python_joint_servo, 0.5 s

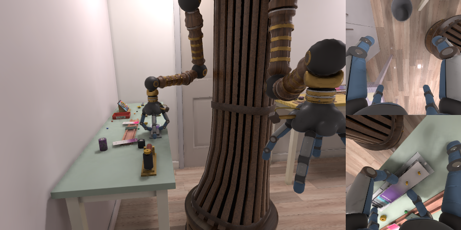R joints -16 -31 23 119 12 -90 39, 307 -348 20, 0 0 -100, 73 -69 0, 39, tips 0 -31 162, 137 0 165, 0 27 163, -137 0 165. L joints 23 4 6 110 0 -114 61, 492 466 147, 0 0 -100, 0 -100 0, 195, tips 0 110 179, 110 0 179, 0 -110 179, -110 0 179. Torso joints 568. Base. Camera 1095 537 445, -71 -65 -27, -67 74 -4
right.servo_j([-0.275, -0.541, 0.401, 2.078, 0.206, -1.571, 0.682])
right.gripper.move(0.039)
right.move_thumb(0.000, -0.031, 0.162)
right.move_index(0.137, 0.000, 0.165)
right.move_middle(0.000, 0.027, 0.163)
right.move_ring(-0.137, 0.000, 0.165)
left.servo_j([0.410, 0.072, 0.096, 1.911, -0.007, -1.984, 1.062])
left.gripper.move(0.195)
left.move_thumb(0.000, 0.110, 0.179)
left.move_index(0.110, 0.000, 0.179)
left.move_middle(0.000, -0.110, 0.179)
left.move_ring(-0.110, 0.000, 0.179)
torso.move(0.568)
base.move(0.000, 0.000, 0.000)

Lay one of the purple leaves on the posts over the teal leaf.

right.servo_j([-0.274, -0.543, 0.398, 2.070, 0.205, -1.560, 0.682])
right.gripper.move(0.035)
right.move_thumb(0.000, -0.030, 0.162)
right.move_index(0.137, 0.000, 0.164)
right.move_middle(0.000, 0.025, 0.162)
